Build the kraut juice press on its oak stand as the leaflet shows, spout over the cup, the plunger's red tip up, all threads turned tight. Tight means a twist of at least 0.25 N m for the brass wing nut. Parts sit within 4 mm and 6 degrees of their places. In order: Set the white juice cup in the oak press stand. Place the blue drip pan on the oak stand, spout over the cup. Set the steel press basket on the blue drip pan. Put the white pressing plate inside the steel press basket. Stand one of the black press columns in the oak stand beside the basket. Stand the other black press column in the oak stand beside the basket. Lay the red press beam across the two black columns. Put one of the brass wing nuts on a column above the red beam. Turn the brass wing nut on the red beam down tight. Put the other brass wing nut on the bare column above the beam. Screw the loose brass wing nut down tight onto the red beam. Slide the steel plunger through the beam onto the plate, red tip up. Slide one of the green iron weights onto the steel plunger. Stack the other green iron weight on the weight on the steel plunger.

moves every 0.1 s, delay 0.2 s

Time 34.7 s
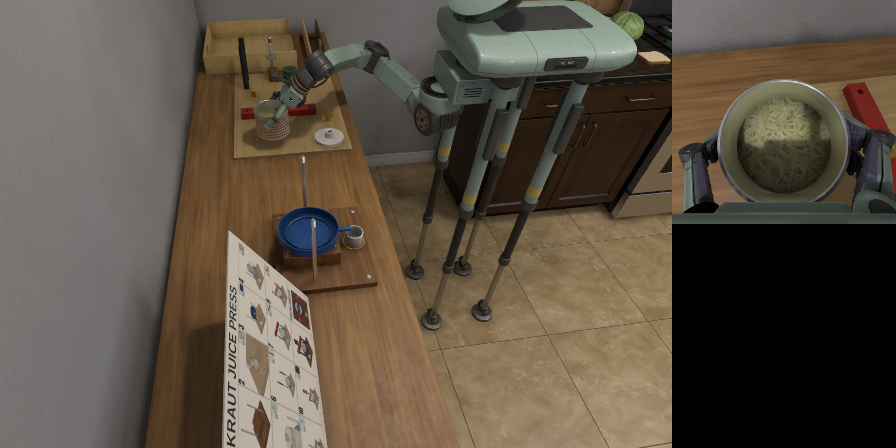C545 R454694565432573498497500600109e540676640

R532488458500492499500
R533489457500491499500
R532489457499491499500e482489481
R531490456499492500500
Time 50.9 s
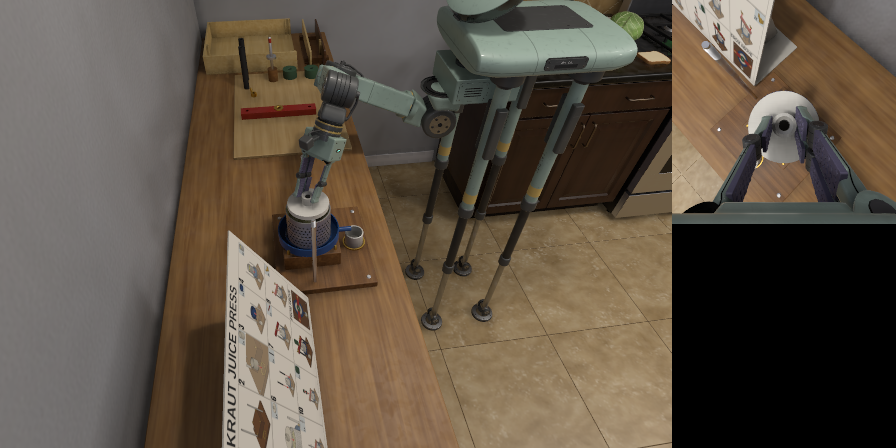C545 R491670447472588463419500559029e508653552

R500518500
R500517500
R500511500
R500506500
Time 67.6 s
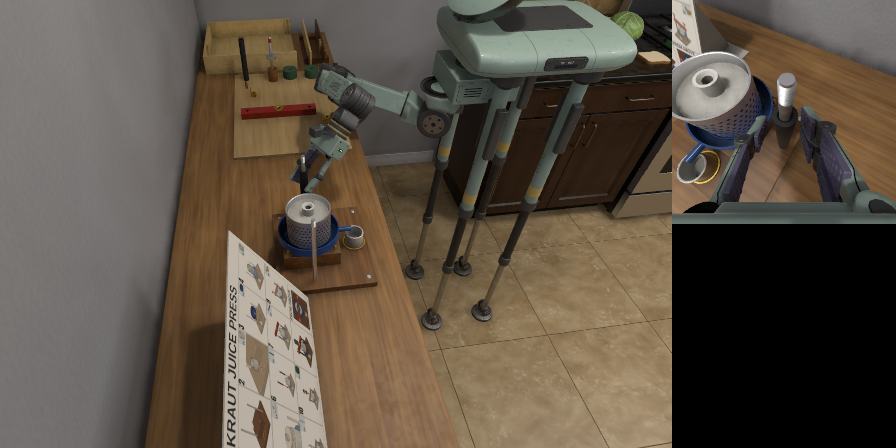C545 R487683475445571456437499578042e503671585

R509483516500501500500
R503488520500502500500
R494491531500505501500
R487492542500508501500
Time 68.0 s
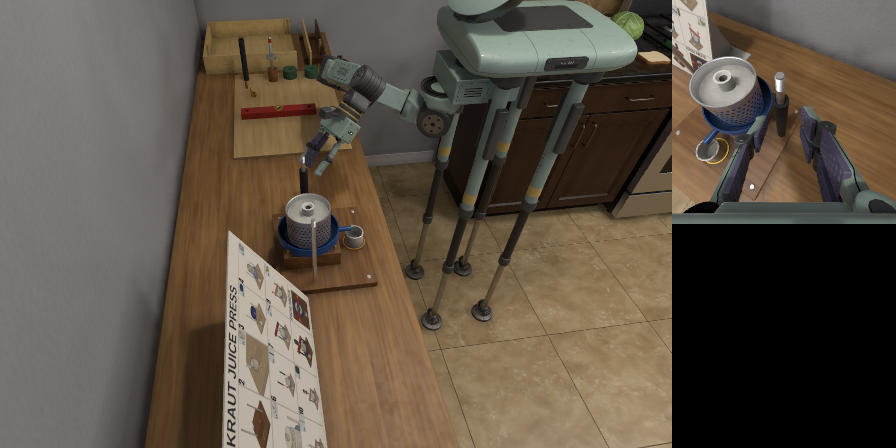C545 R493675483444571457438499579042e506666590

R483493548500509501500e511507535
R482495550500510500500e512510535
R480496551499510500500
R479497551499510501500
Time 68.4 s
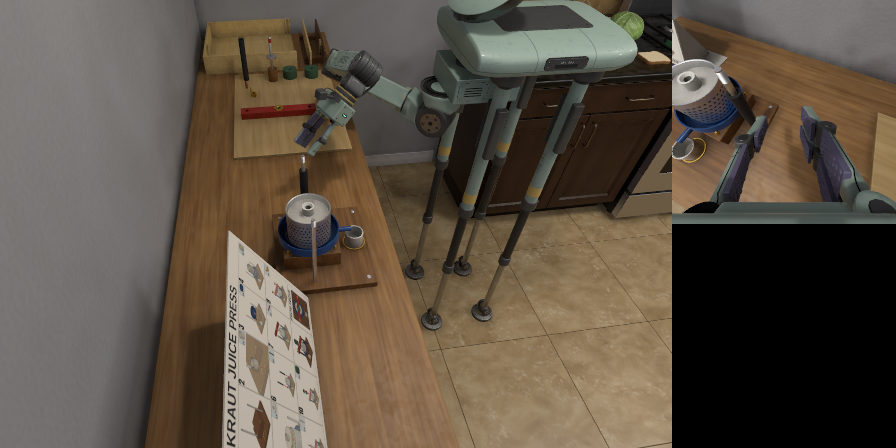C545 R487672500439570463447499585042e509667601

R480498551500510501500
R480498549500510501500
R479498551500510501500
R479499551500510501500e529500533
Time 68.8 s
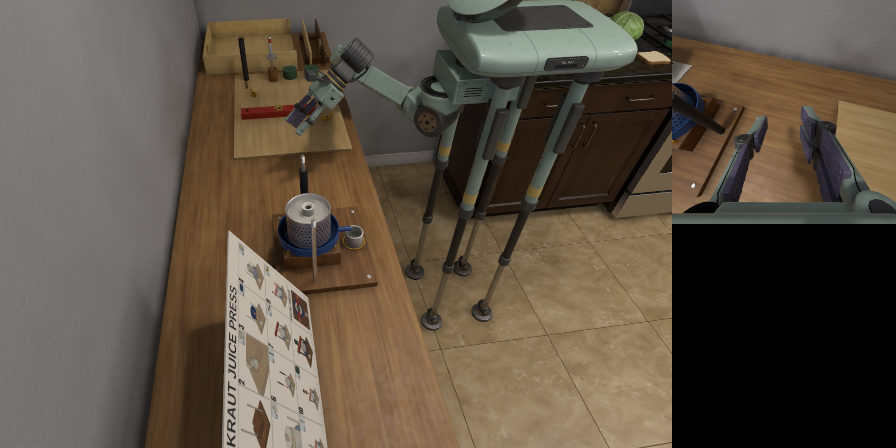C545 R479670523433569472460499592042e517672617

R479500550500511501500e530498531
R480500549500510502500
R480501549500510501500
R479500551500511501500
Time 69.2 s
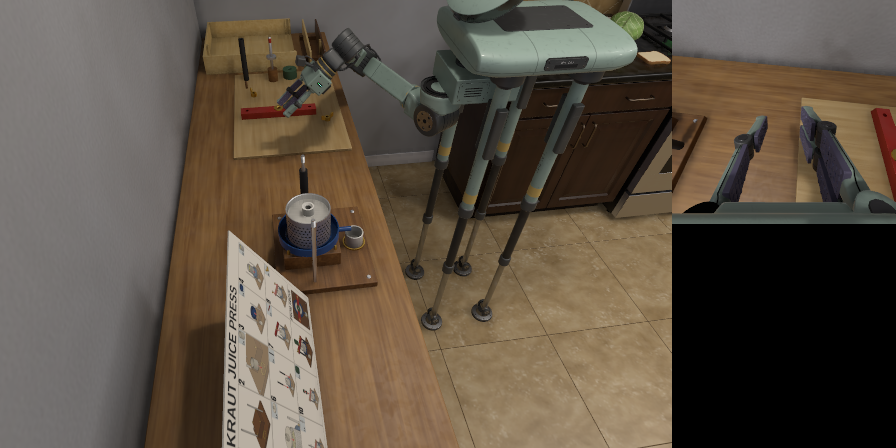C545 R469670547428567483476499597042e531675633

R479501551500510501500
R480501551500510501500
R480502551500511501500
R480502550500510502500
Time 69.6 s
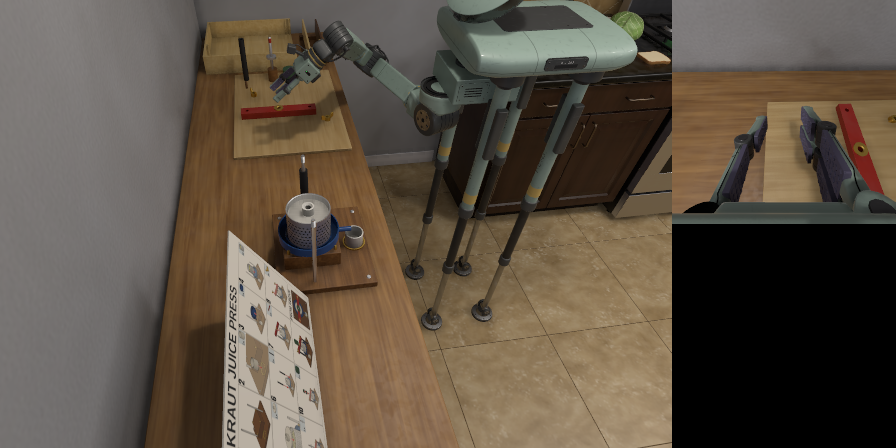C545 R460671570425566494492500600042e540680641

R480502550501510502500
R480502550501511501500
R480502550500511501500e509508506
R481503550500510501500
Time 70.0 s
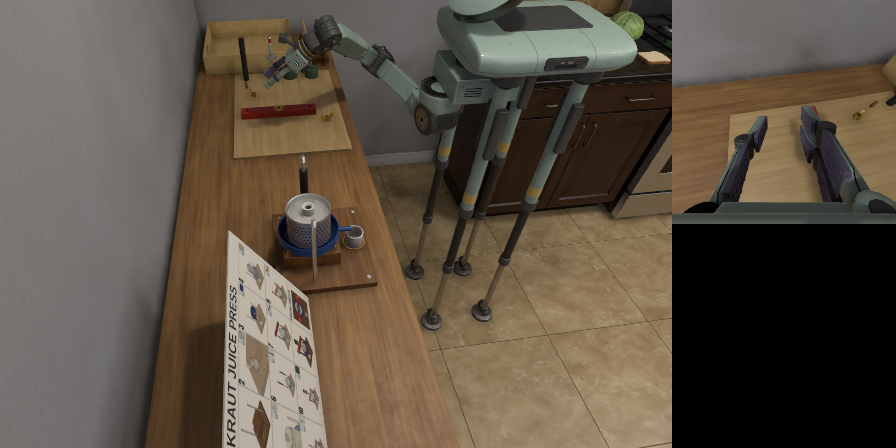C545 R453671590424565505505499600042e545682645

R481504551500510501500
R481503550500511502500
R481503550501511502500
R481503550501510501500
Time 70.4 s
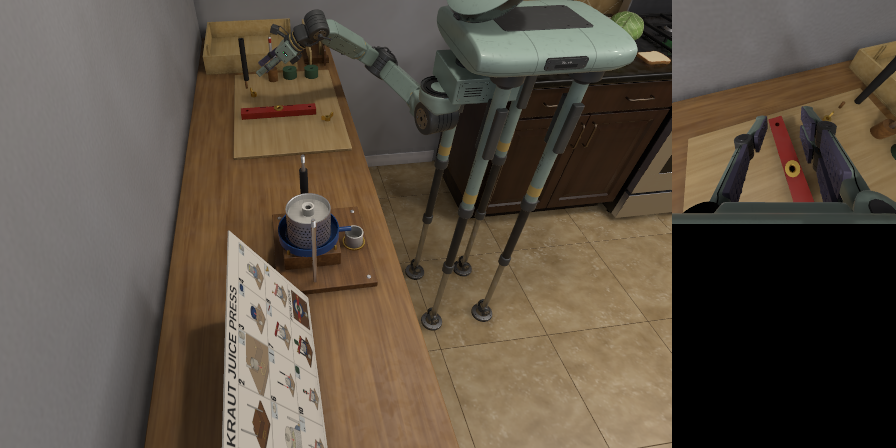C545 R444673612425564516520500598042e549685647

R481503550500510501500
R482504550500511501500
R481504550501511502500
R481503549501510502500
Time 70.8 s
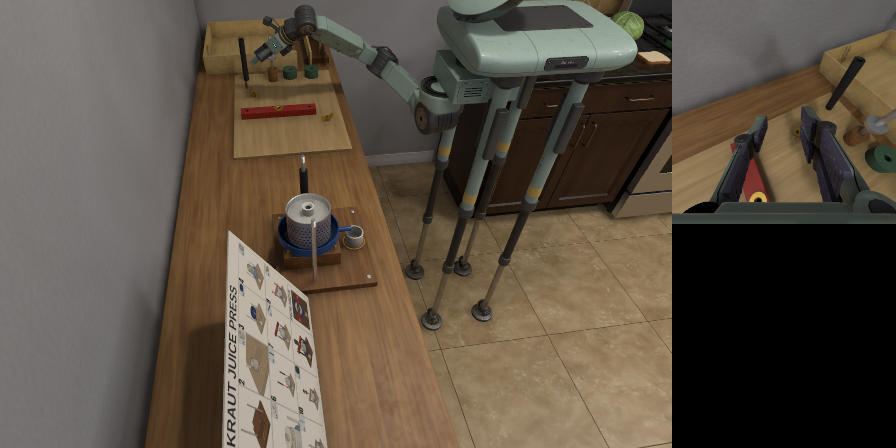C545 R436675637428563529538500593042e550685647

R482504550501510501500
R483504549501511501500
R484503543501510501500
R486503535501508501500
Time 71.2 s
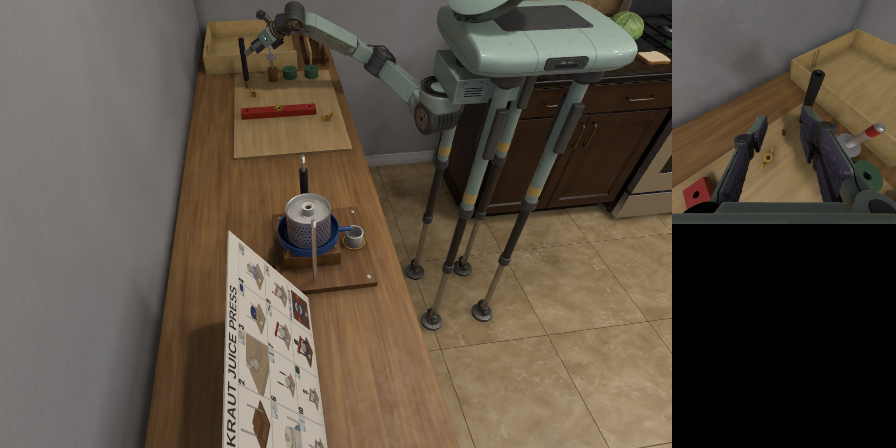C545 R428677660433562541552500586042e547684645

R490502524500505501500
R493502514500503501500
R495501506
R496502503
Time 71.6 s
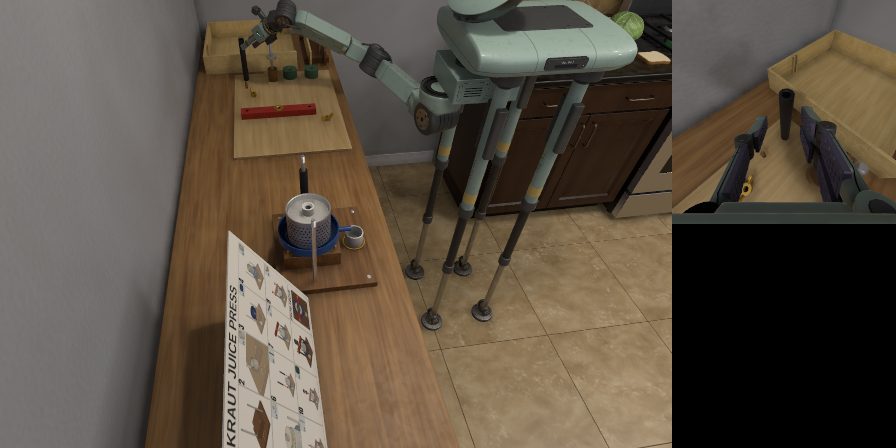C545 R424678671436562546558500581042e543682643

hold
hold
hold
hold
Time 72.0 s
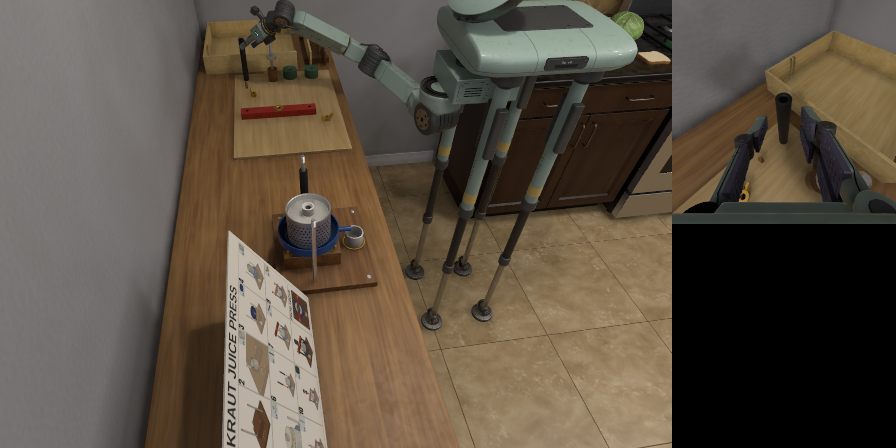C545 R423679672436561547559500581042e542682643

hold
R494506504
R487513508
R484517511
R484516511
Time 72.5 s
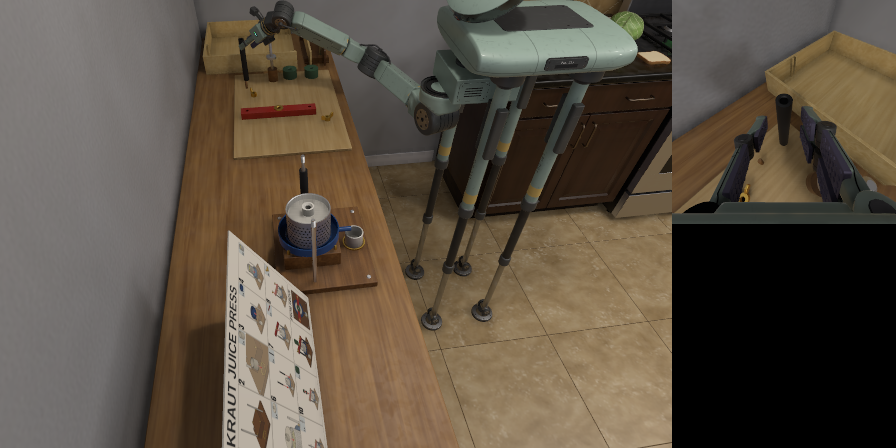C545 R420681674436561547559500581042e541683642

R487512509
R491509506
hold
R499501501
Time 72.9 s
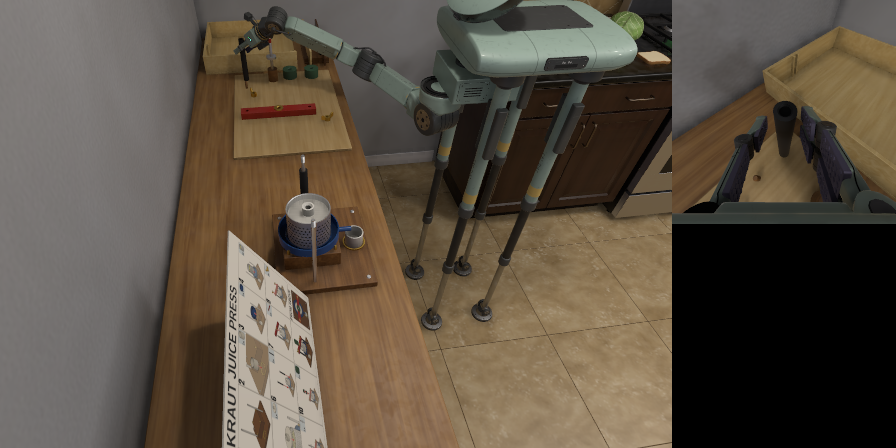C545 R415687678436562547559500581042e537684639

hold
R500500500500500500468
hold
hold
hold
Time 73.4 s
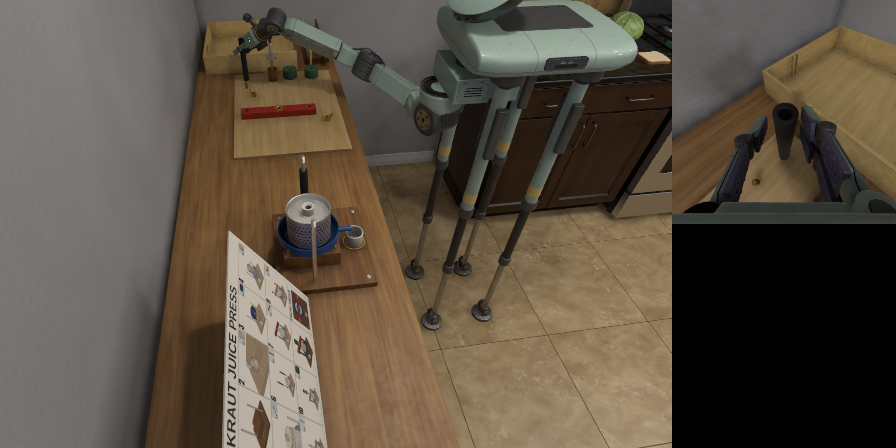C545 R414687678436561547559500581041e536684639

hold
hold
hold
hold
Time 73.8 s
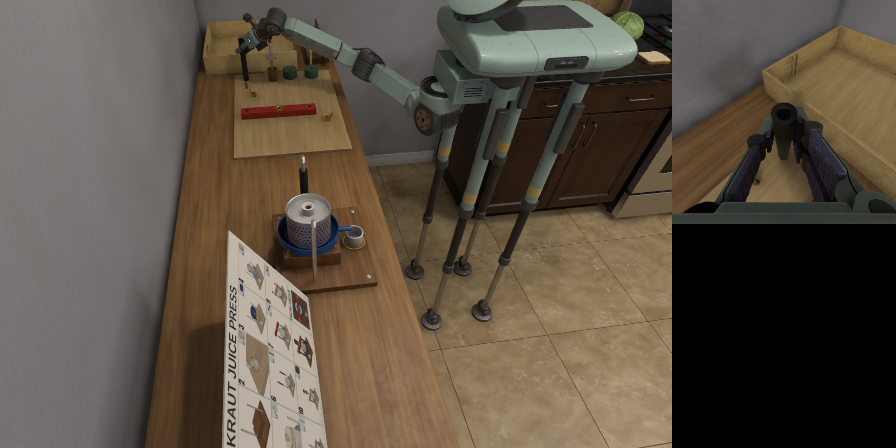C545 R414687679436561547559500581020e536684639

hold
hold
R500491500
R500482500
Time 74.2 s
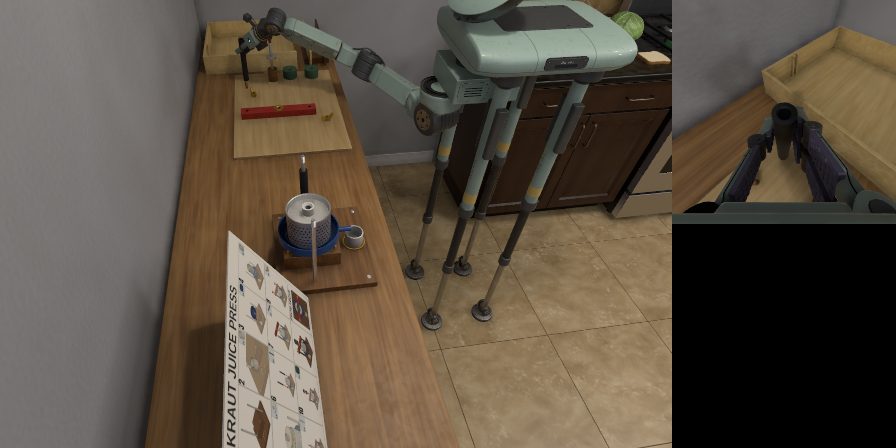C545 R414687679437561547559499581020e536684639

R500478499
R500479498
R502481491500499500500
R505481483500498500500
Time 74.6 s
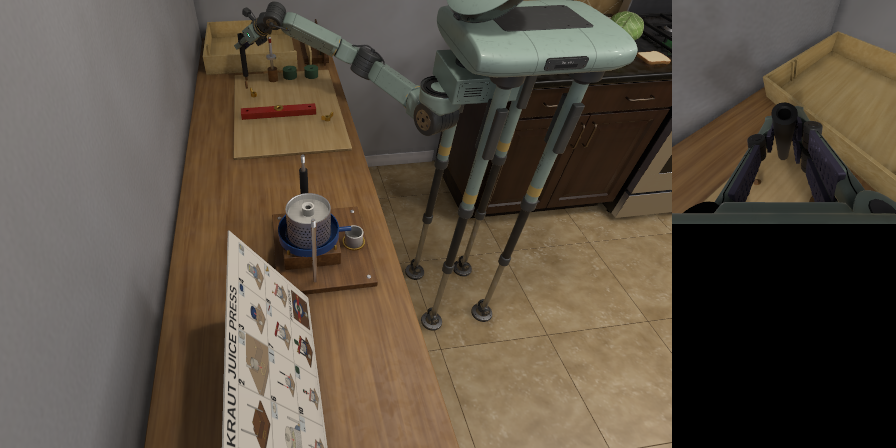C545 R414680678437561547559499581020e534679637

R508481469500496500500
R510482458500495500500
R512482451500494500500e507500505
R513484449500493500500
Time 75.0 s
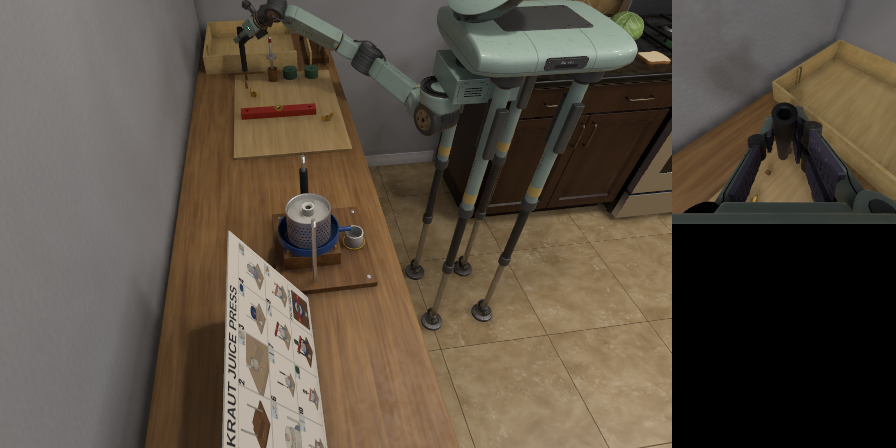C545 R416673671435561545556500583020e536677638

R513486448499493500500
R512486448499493499500
R513486447500493499500
R513487448500493500500
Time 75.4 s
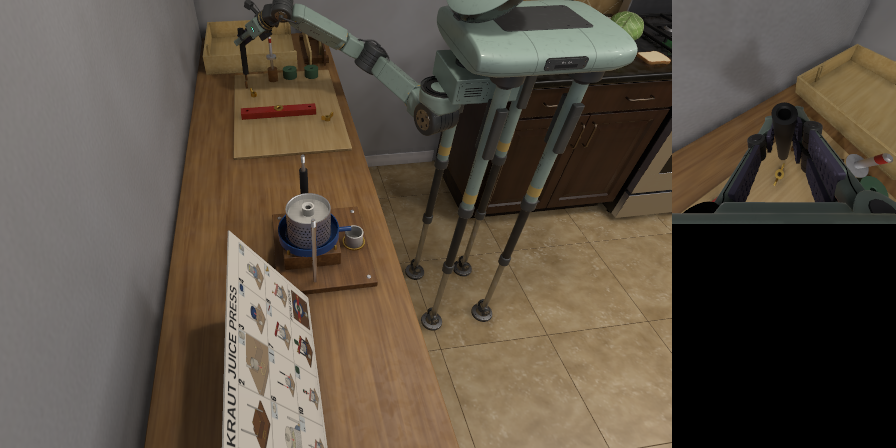C545 R421666649431561538548500588020e539677640

R513488449500494500500
R513489448499494499500
R513489448499494499500
R513489448500493500500
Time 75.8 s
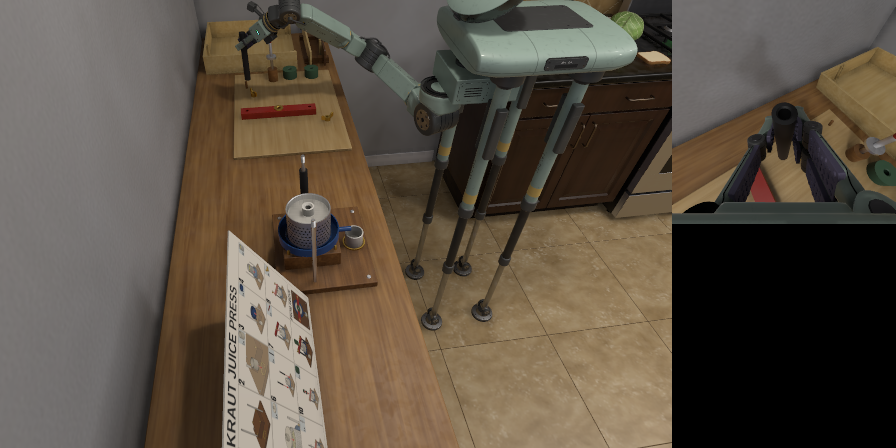C545 R427660623427561531539499592020e538673638

R513489449500493500500
R514489448500494499500e487492487
R514489448500494500500
R514489447500494500500
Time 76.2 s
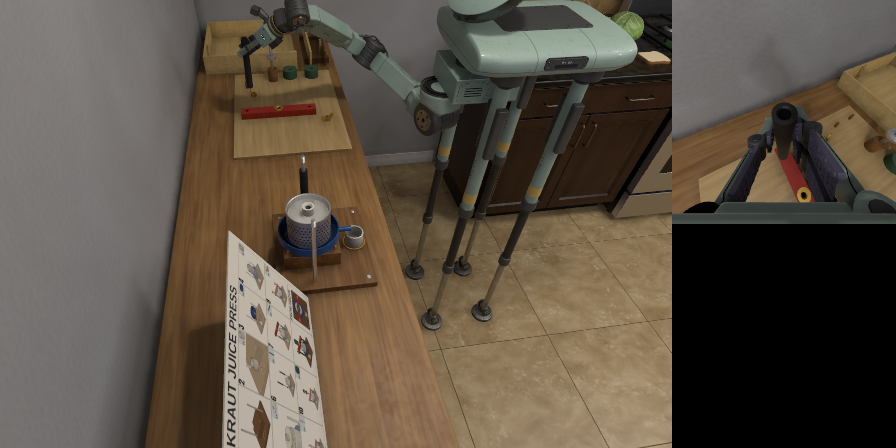C545 R432656604425561524530500595020e536670636

R514489448500494500500
R515489448500494500500
R515490448499493499500
R514490450500494499500
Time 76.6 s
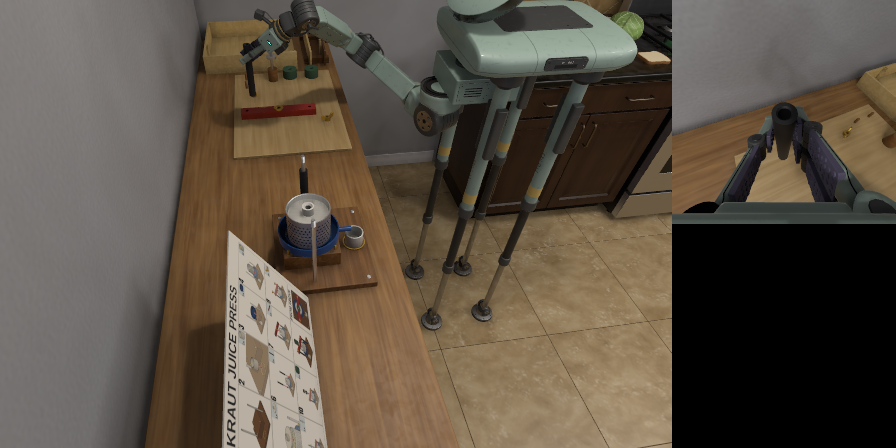C545 R438651581423561518522499598020e530665629

R515491449500494500500
R515491449500494500500
R516490449500494500500e486488473
R515491452500494500500
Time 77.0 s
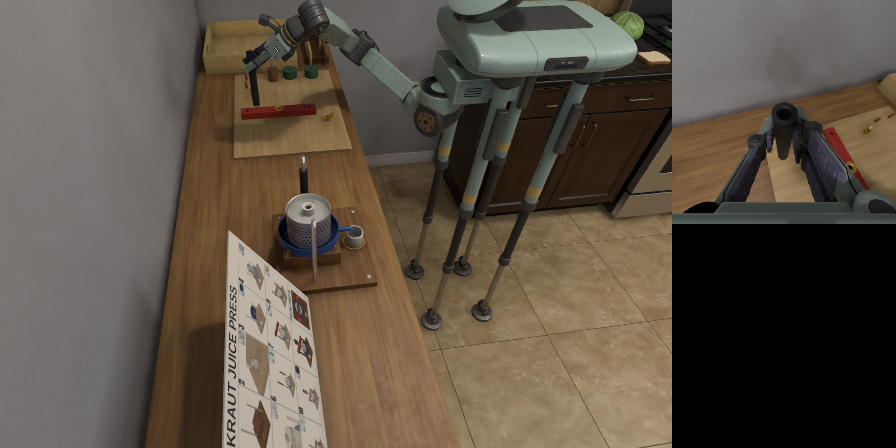C545 R445647558422561511513499599020e524658620

R509495470
R503498490
hold
R499500501
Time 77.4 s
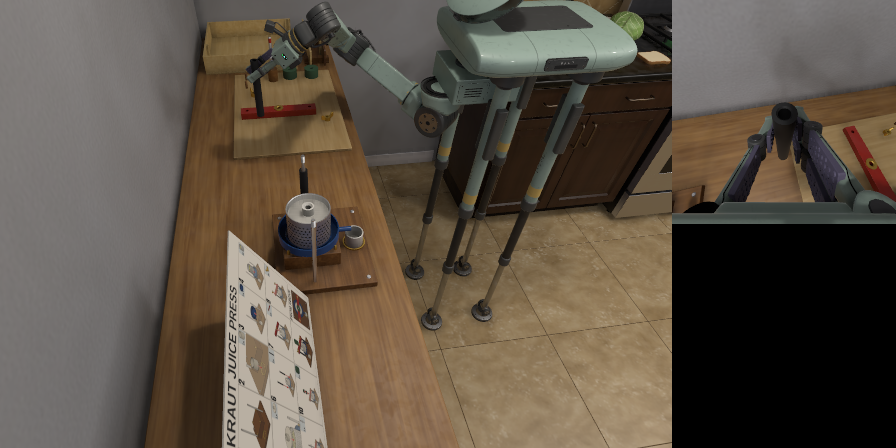C545 R450643539421561505506499600020e519653610

hold
hold
R507496479500497500500
R514492457500495500500
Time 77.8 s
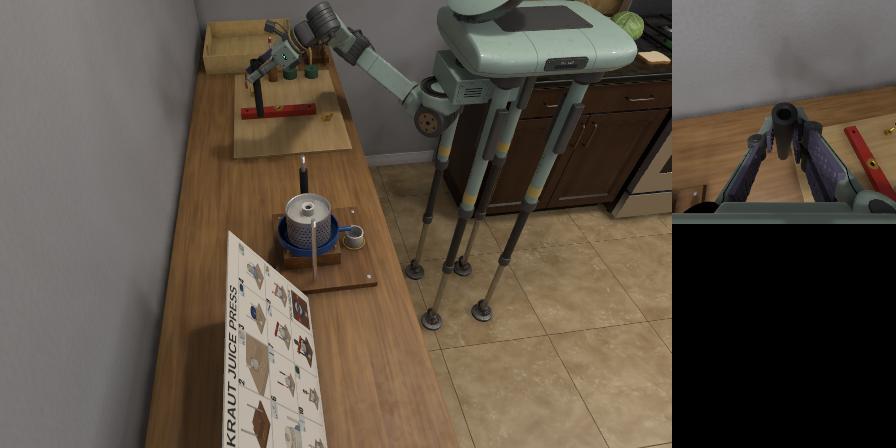C545 R450643539421562505506499600020e519654610

R518490446500494500500
R517491448500494500500
R517491450499494500500e492489465
R517491448499494500500e493490462
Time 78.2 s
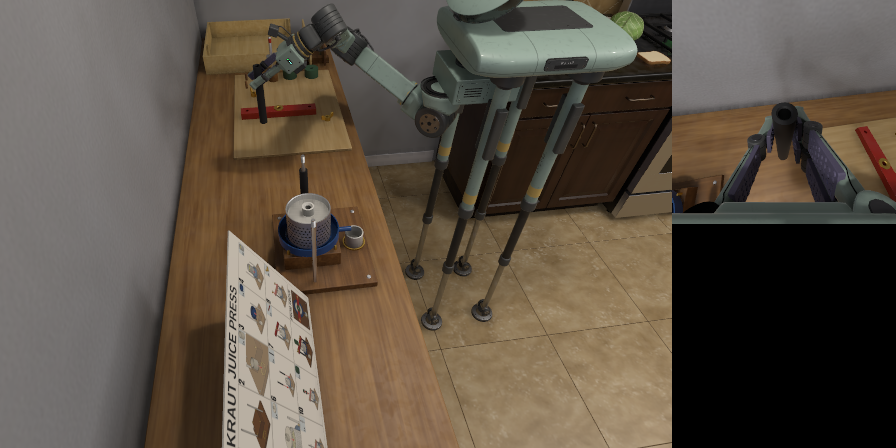C545 R455640524421562500500499600020e517649600

R517492449500494501500e497488463
R518491449500494501500e499488462
R518491450500494500500e500489462
R518492450500494500500e502490461
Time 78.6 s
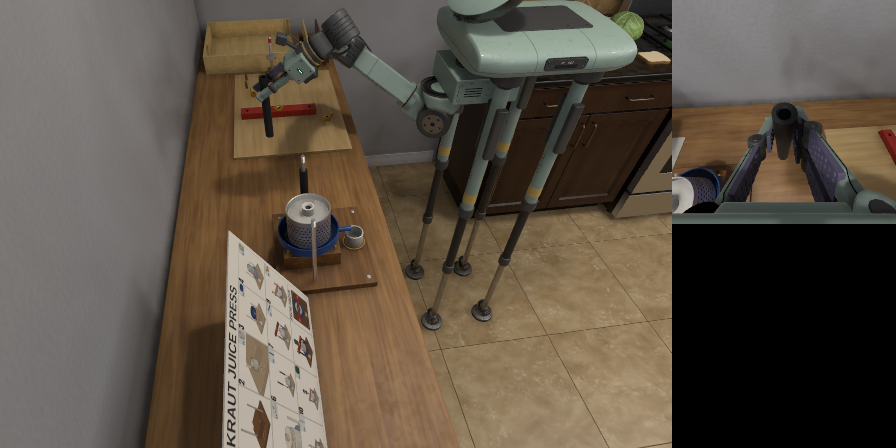C545 R463636499422562493490499599020e514642580

R518492450500494500500e500497457
R519492449499494500500e499503453
R519493449499494501500e504500455
R519493450500494501500e510495459
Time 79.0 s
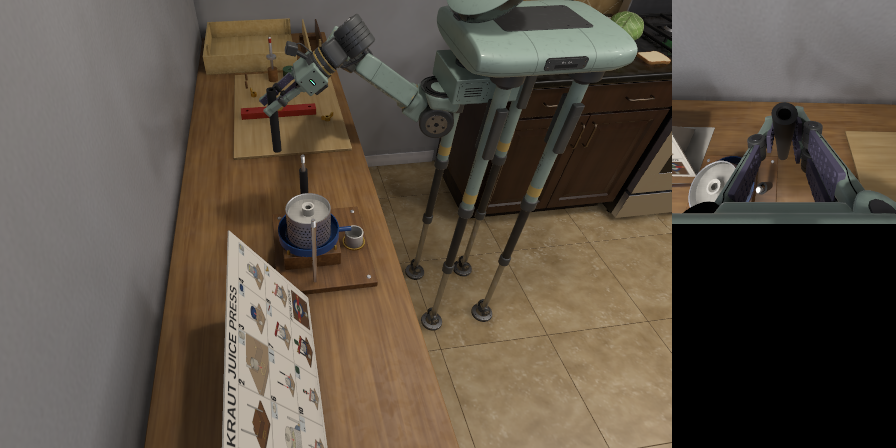C545 R469633479423562487483499598020e514640566

R520492450500494501500e511499455
R520494450499494500500e511504453
R520496450499494500500e515503456
R521495449500494501500e520500457
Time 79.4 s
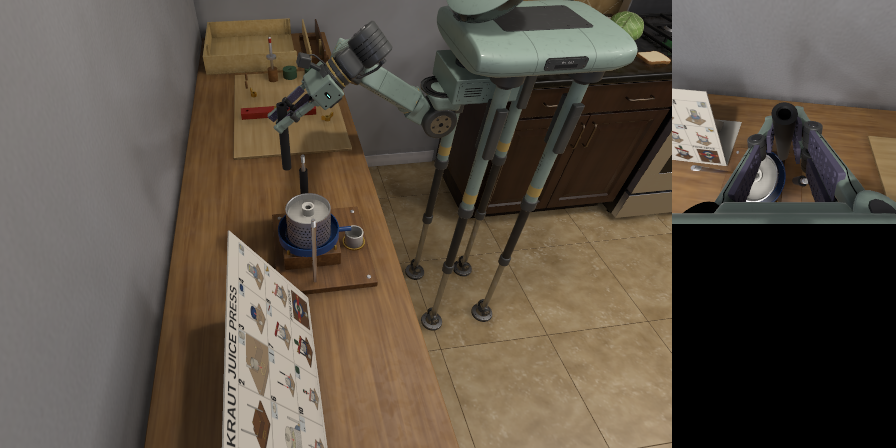C545 R479630454424562480473499596020e519640540

R522494450500494501500e522504455
R521496451499494501500e524505457
R518500456499495501500e524504464
R516501463499496501500
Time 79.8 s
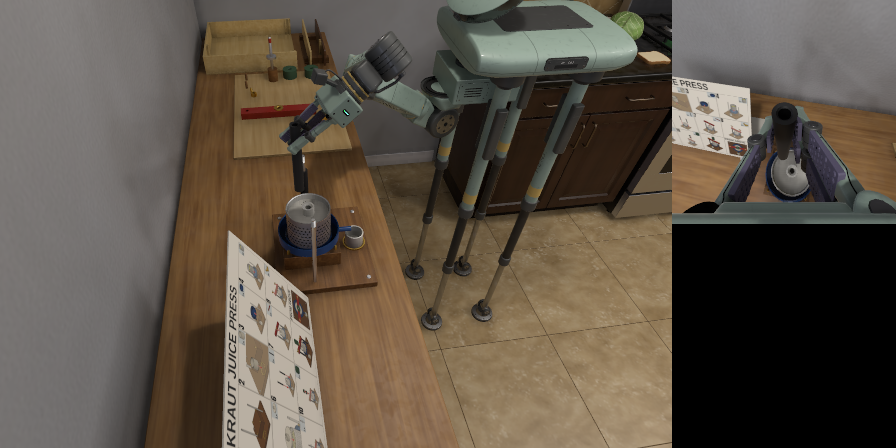C545 R488628432426562473465499594020e529641521

R512502475499497501500
R507503485500498500500
R502505494500499500500
R501504498
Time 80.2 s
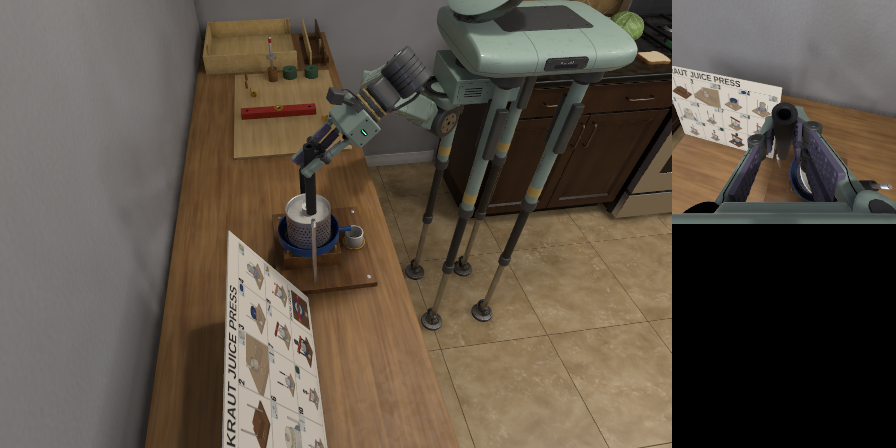C545 R494629418427561469460499592020e536642511

R500502500
R500501500
hold
hold
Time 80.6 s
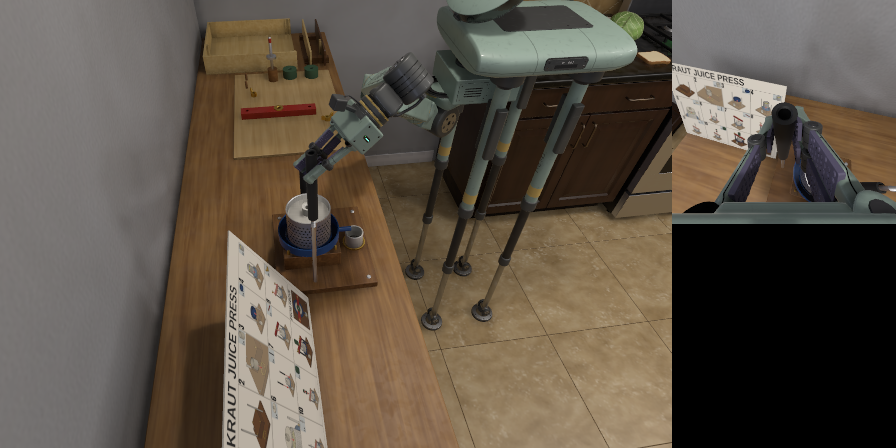C545 R494630417427561469460499592020e535642511

hold
R500502500
R499505500500500499500
R499508501
R500511501
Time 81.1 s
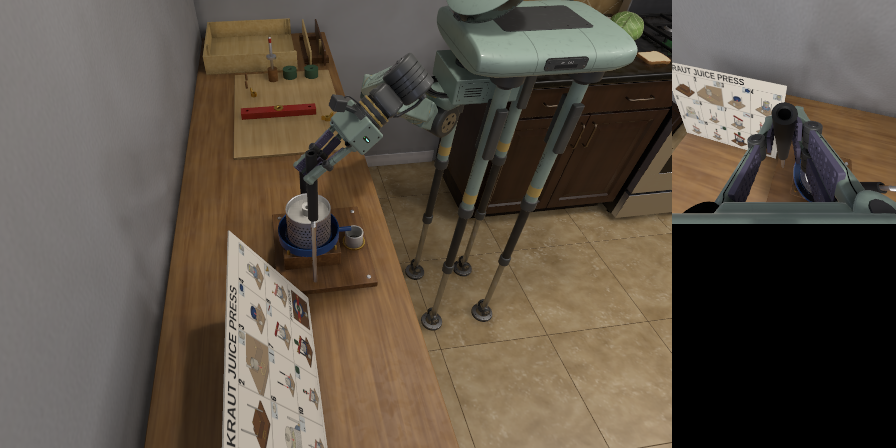C545 R494631417427561469460499592020e535643511

R500523500
R500535500
R499545500
R500548500
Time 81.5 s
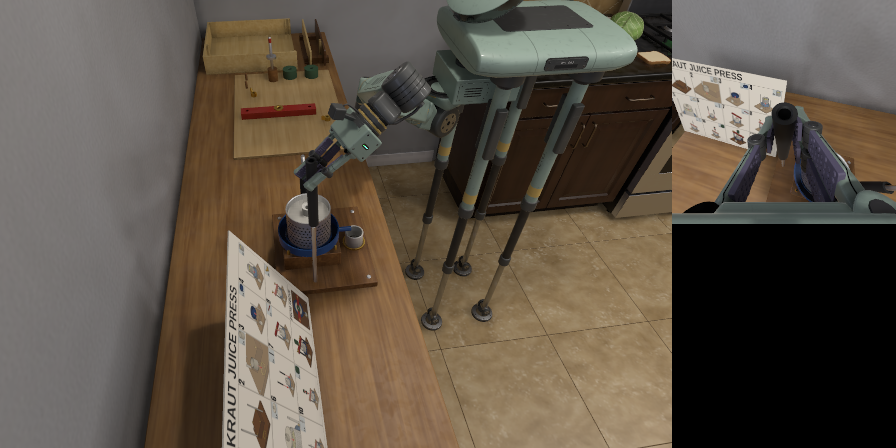C545 R494639417428562469460499592020e528648514

R500549500
R500551500
R499549500e484527505
R500549500e486528504
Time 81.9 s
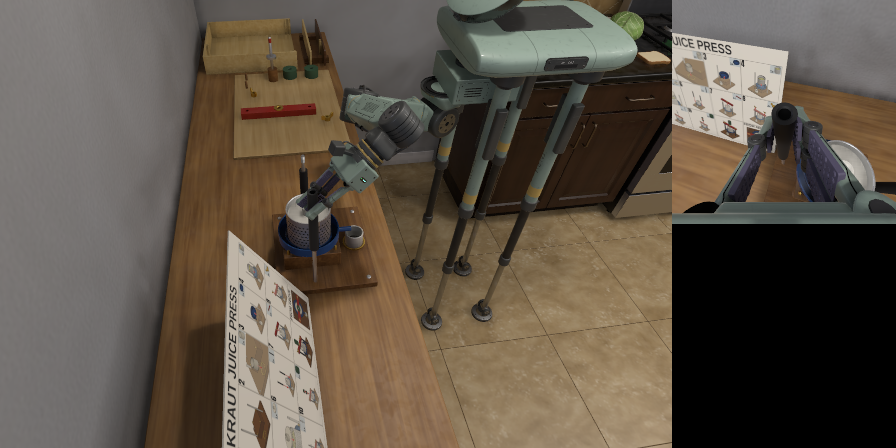C545 R494657417428561469460499592020e521656517

R500545500
R500537500
R500525500
R500515500
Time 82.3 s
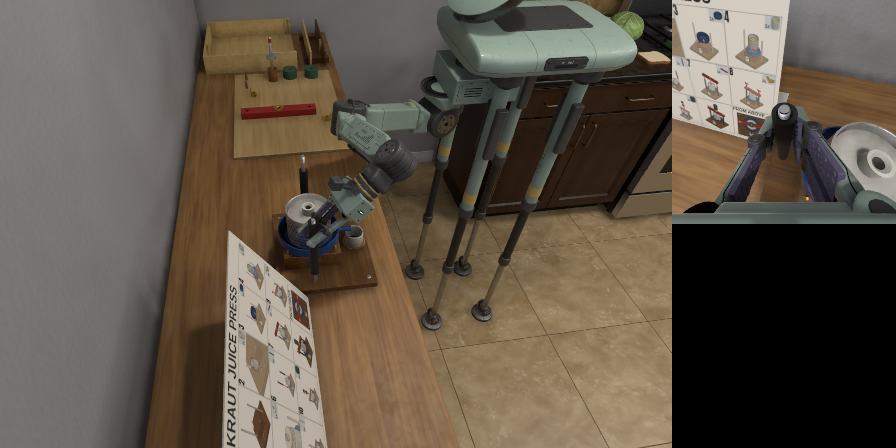C545 R494678417428562469460499592020e515667519

R500506500
R500501500
hold
hold
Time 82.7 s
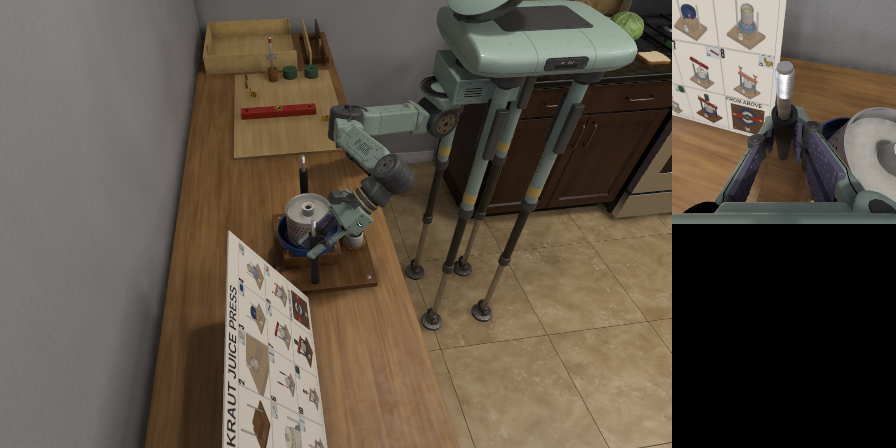C545 R494685417428562469460499592020e514670520

R500501500500500500522
hold
hold
hold
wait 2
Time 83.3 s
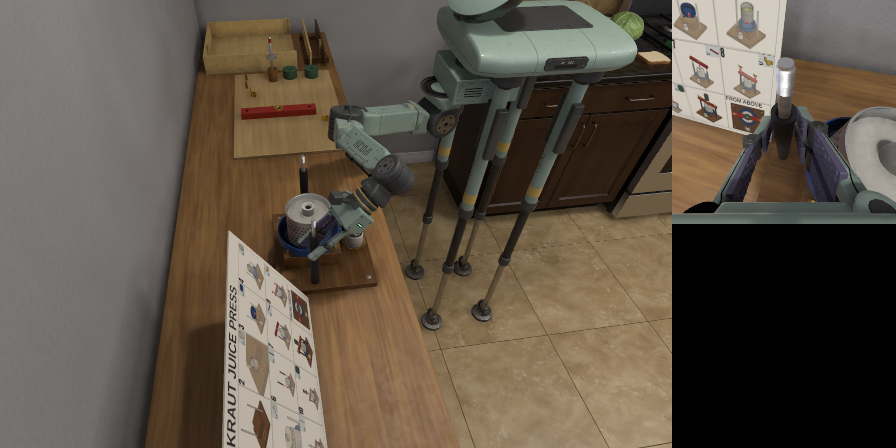C545 R494686417428562469460499592037e514670520

hold
hold
R509492504
R519484509
R524479511
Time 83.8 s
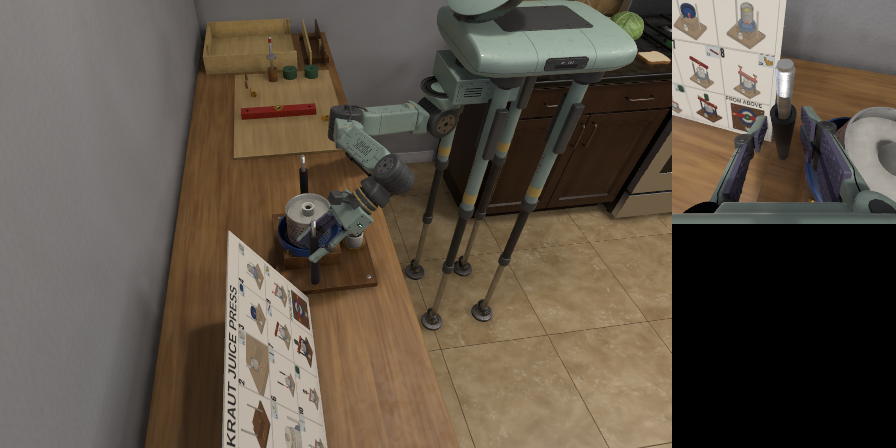C545 R494686417428562469460499592042e514670520

R523480512
R520479519501500499500
R514479528501500498500
R507481540501501498500e492480529
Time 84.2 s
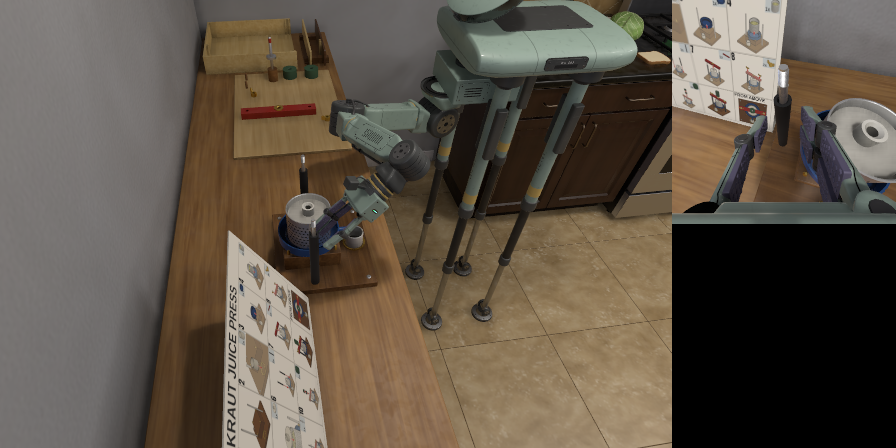C545 R503678421428561468460500592042e515666521

R502484549501502497500e488482538
R497488553502502497500e488483545
R493494556502502497520e488484551
R491498556502502497500
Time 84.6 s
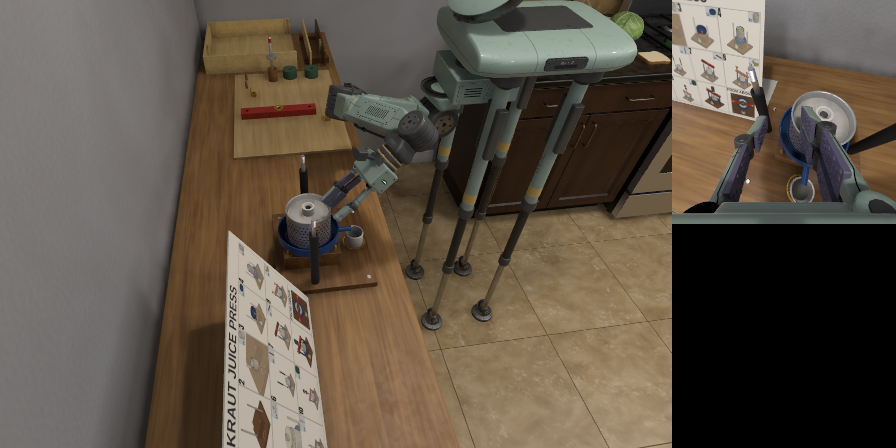C545 R508669440430564470461500592042e510657538

R490500555502502497500e492494552
R489503555501502497500e496494556
R488505556501503497500e497499556
R488507556e502499559
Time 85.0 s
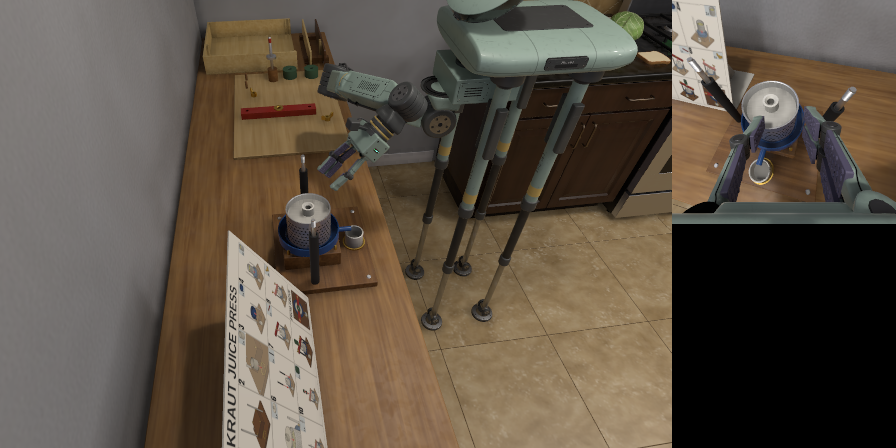C545 R505668462431567472462500593053e507655555

R487509554502503498500e505501558
R487509553502503498500e506508554
R487510553501502498500e512508558
R487511554501503498500e516510560
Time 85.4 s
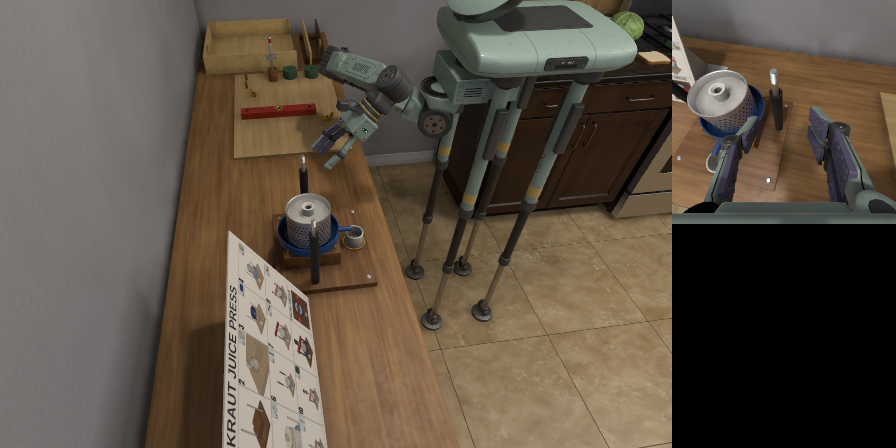C545 R500670486432569475466500594062e508654581

R487511553501503498500e521510558
R486512552501502498500e526512557
R486513553501503498500e526519554
R486513553
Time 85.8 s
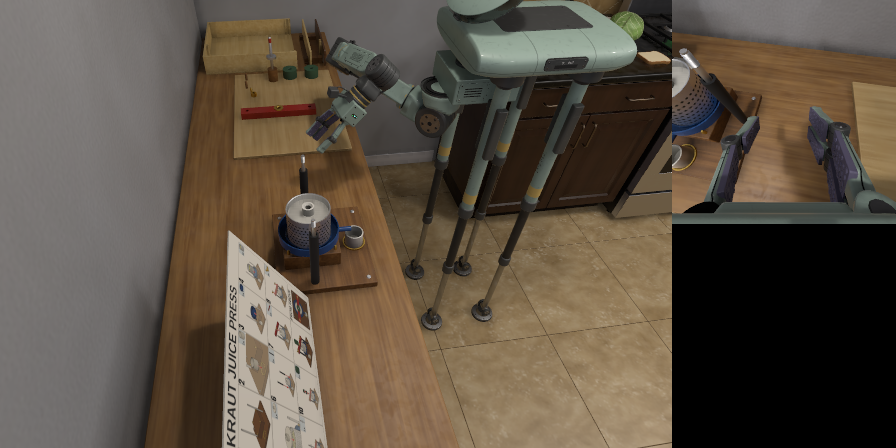C545 R495675509433571478469500595062e515659606

R486513551500502499500
R486514553500503499500
R486514553501503499500
R486515553501503499500
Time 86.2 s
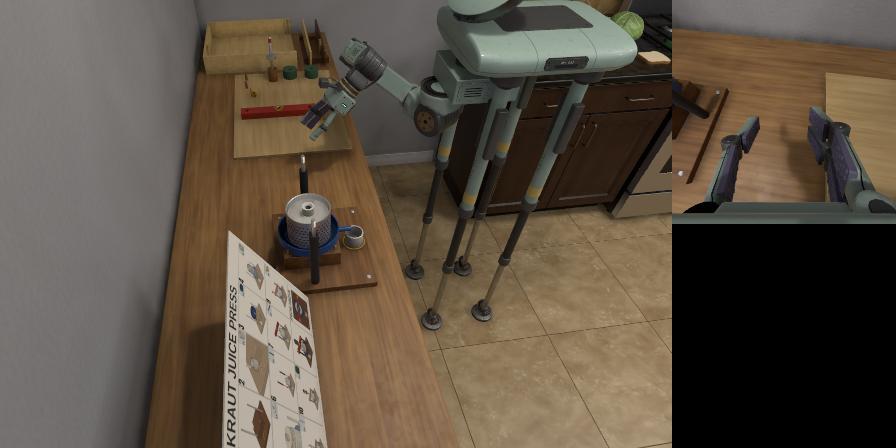C545 R489681532434572480472500596062e526671628

R485515552501503499500e533537528
R485514551501503499500
R485513552501503499500
R486513553500503499500
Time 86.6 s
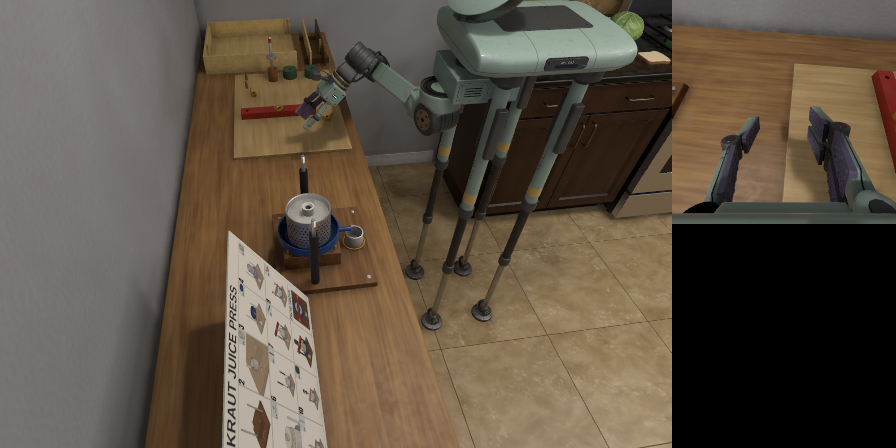C545 R482688558434573484476500597062e545690645

R485514552
R484513551501502500500
R484513552501503499500
R485512551500503499500
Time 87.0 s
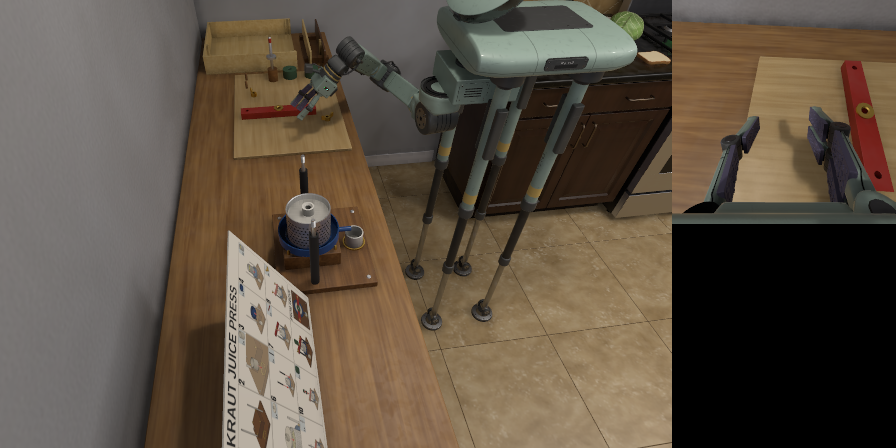C545 R476694581434574485479500598062e560703650

R484511551500503500500
R484510547
R485509539501502500500
R488507526
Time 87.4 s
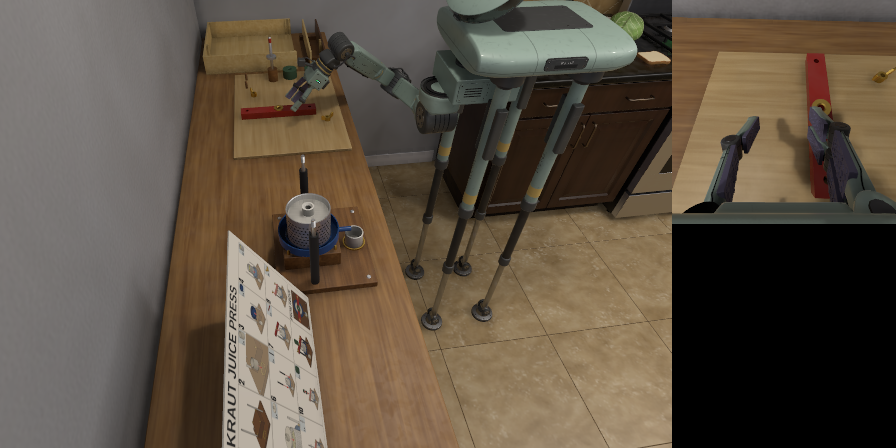C545 R470698601434574488482500598062e567708652

R491505514
R494505506500501500500
R496504501
hold
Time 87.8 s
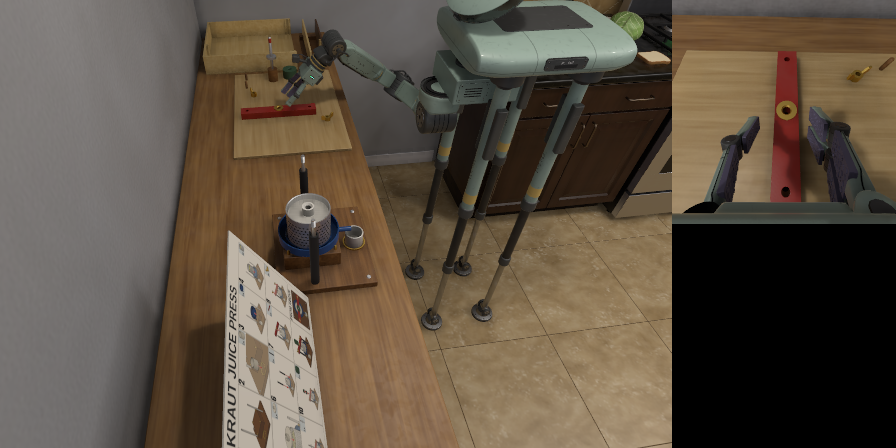C545 R464702614434575489484500599062e569711652

hold
hold
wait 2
R495507499
R489514497500501501500
